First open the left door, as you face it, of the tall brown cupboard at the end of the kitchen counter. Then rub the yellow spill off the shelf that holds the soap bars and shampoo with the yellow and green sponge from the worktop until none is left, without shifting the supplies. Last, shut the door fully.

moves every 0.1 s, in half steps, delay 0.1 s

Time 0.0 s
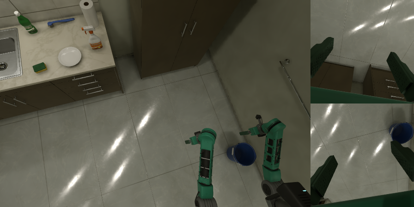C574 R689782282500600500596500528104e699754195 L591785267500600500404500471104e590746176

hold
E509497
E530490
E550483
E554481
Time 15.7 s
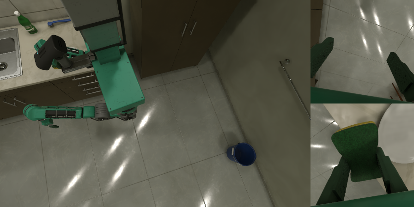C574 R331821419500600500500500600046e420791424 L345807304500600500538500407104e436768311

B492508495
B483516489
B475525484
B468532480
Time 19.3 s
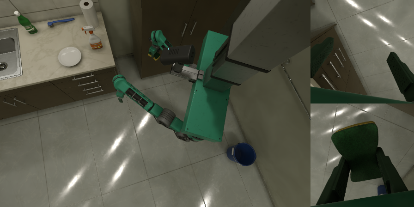C574 R535821458500600500565500576046e605791404 L470807361500600500468500405104e545768308

B460457438
B457454434
B456453431
B457453432
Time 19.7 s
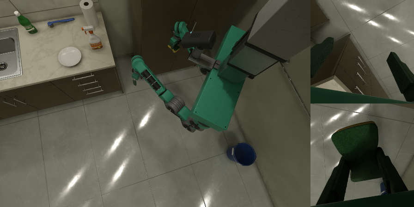C574 R584821480500600500579500562046e642791413 L501807398500600500450500413104e563768331

B459455434
B462458439
B466462446
B472469456
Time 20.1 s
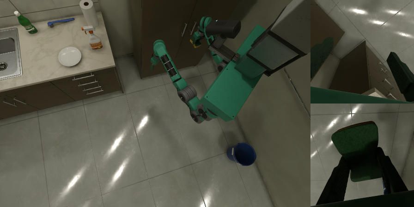C574 R638821492500600500590500544046e677791415 L540807428500600500434500425104e585768348

B480477467
B488486479
B495494491
hold
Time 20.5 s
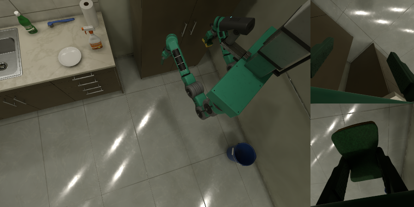C574 R652821493500600500592500540046e690791413 L551807435500600500430500429104e594768354

hold
hold
hold
hold
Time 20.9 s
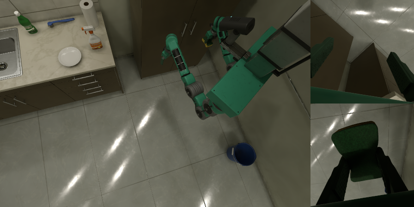C574 R651821493500600500592500540046e690791413 L550807434500600500430500429104e593768354

L500500500
hold
hold
hold
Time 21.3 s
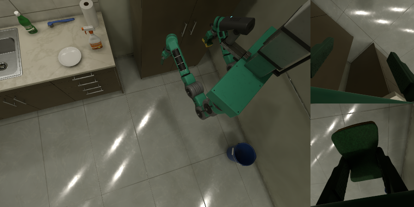C574 R651821493500600500592500540046e690791413 L550807435500600500430500429104e593768354

L496502501500502503500
L490504501499506507500
L483506503499512513500
L476508504499518516500
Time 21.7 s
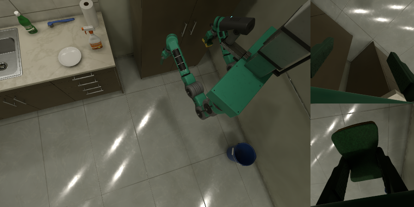C574 R651821493500600500592500540046e690791413 L548808435496600500427497432104e594769354

L467510507497524523500
L460508511497528528500
L456506515496532533500
L452502520494538537500
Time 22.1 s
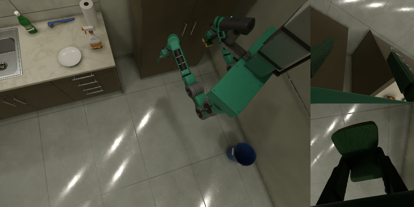C574 R651821493500600500592500540046e690791413 L541810437478598500417481447104e595771354

L449498525491544542500
L446492531490548547500
L448482538487552549500
L452474548484556555500
